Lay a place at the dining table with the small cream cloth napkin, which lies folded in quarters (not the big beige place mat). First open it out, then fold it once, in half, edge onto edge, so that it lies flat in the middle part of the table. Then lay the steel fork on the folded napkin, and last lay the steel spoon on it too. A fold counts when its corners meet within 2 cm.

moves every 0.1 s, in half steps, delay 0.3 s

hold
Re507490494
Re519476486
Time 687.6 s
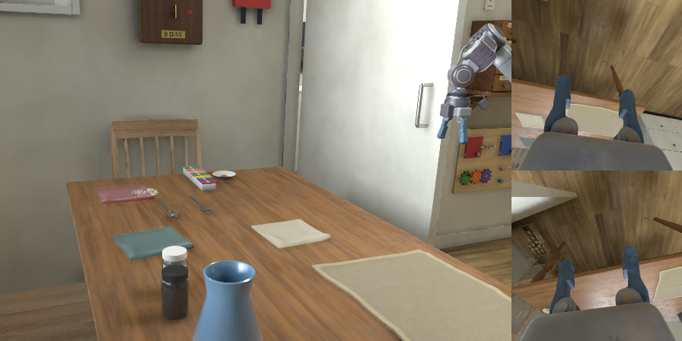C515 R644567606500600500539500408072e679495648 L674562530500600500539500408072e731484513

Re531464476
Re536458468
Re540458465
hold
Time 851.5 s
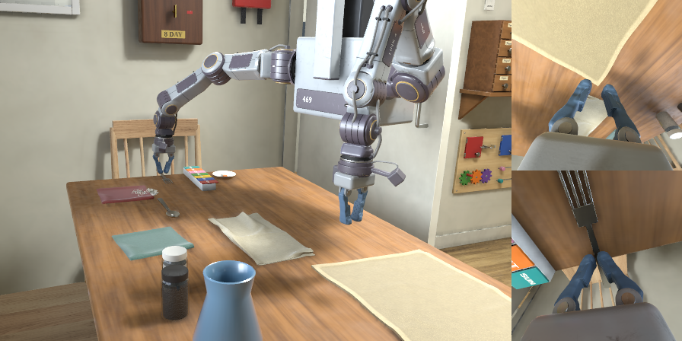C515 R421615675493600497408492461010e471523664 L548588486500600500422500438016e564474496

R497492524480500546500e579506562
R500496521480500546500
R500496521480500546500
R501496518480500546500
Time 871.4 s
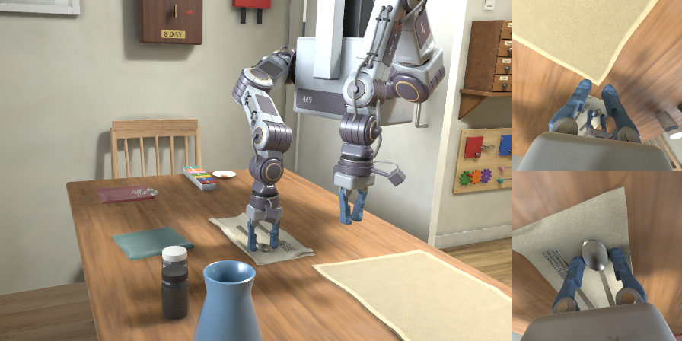C515 R506617517500600500408500461046e497530564 L548588486500600500422500438016e564474496

hold
R500480500
R500460500
R499440502
R497432505
R492426517
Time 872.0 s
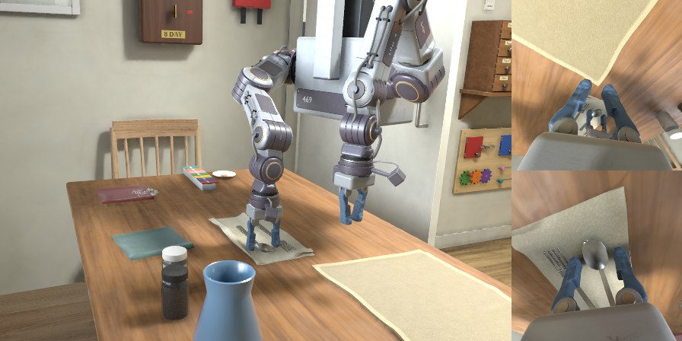C515 R506615517500600500408500461047e496528564 L548588486500600500422500438016e564474496

R486426531
R475426557
R465428579e417434558
R456430599e411430574
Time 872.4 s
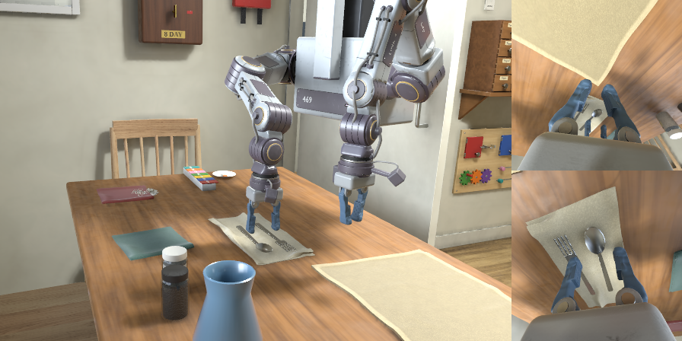C515 R505603519500600499408500461047e490521566 L548588486500600500422500438016e564474495

R454432605e420422582
R455436607e430428588
R457438602
R465450586
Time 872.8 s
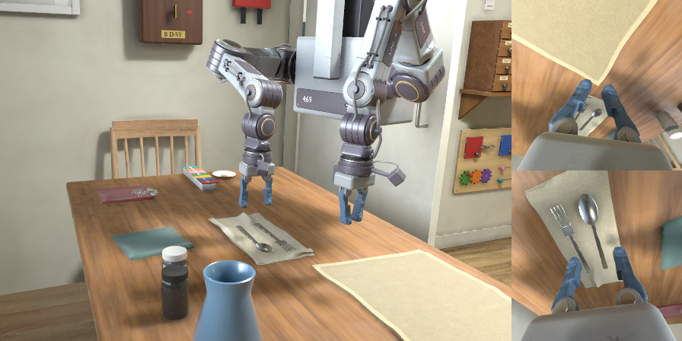C515 R499592533500600499408499461047e476510577 L548588486500600500422500438016e564474495

R474462566
R485478540
hold
hold
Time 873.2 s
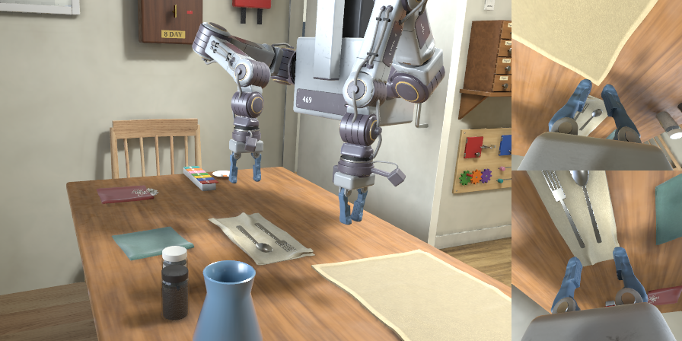C515 R493583547500600499408499461047e468501589 L548588486500600500422500438016e564474496

R499498502
hold
hold
hold
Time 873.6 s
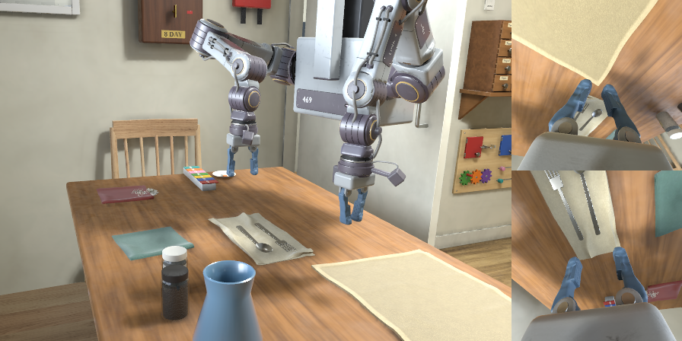C515 R492582549500600500408500461047e467500592 L548588486500600500422500438016e564474496

hold
hold
hold
hold
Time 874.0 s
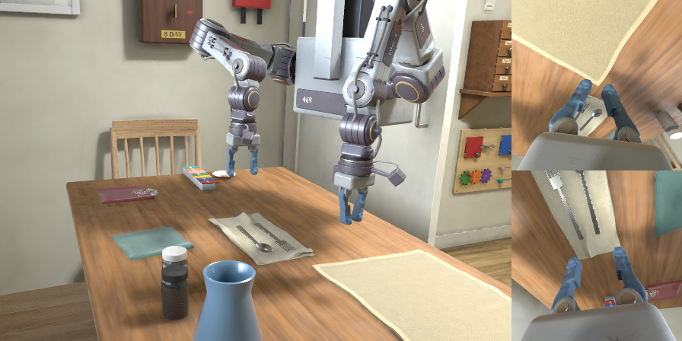C515 R492582549500600500408500461047e467500592 L548588486500600500422500438016e564474496

hold
hold
hold
hold
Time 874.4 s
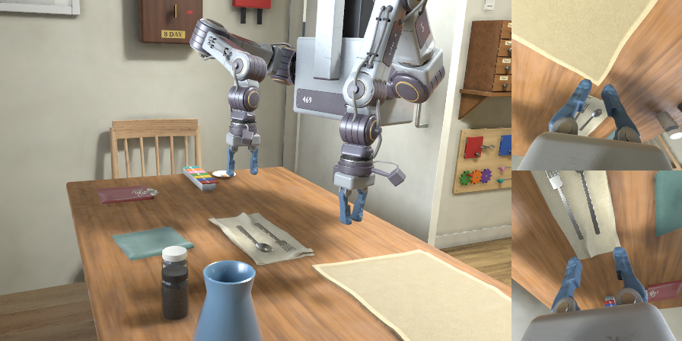C515 R492582549500600500408500461047e467500592 L548588486500600500422500438016e564474496

done
